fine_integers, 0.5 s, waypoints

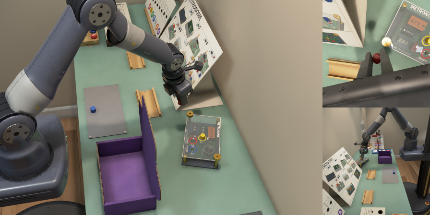R 583 187 119, 26 11 -96, 39 -92 0, 19. Base. Camera 290 -728 1054, 16 68 -71, 98 -21 3
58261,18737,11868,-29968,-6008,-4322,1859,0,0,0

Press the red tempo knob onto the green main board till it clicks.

59355,6959,11259,-30764,-2621,-4457,23,-14,-1,-3
